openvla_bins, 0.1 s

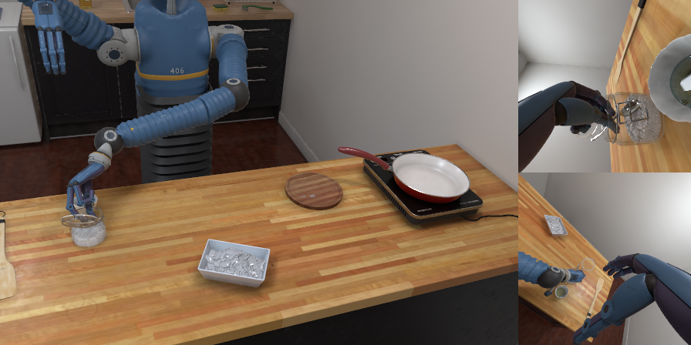R -550 -311 1309, -8 82 57, 33 56 -76, 116, tips 15 -27 139, 23 111 142, 6 111 142, -11 112 137. L -485 126 1360, 22 97 -7, 71 -11 70, 14, tips 15 -27 144, 24 -56 143, 6 -56 142, -9 -31 70. Camera 1893, 8 -82 -57

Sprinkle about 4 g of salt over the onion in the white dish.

128 128 128 128 128 128 255 128 128 128 128 128 128 128 128 128 128 128 128 127 123 127 128 128 128 30 128 128 128 128 128 128 128 128 128 128 128 128
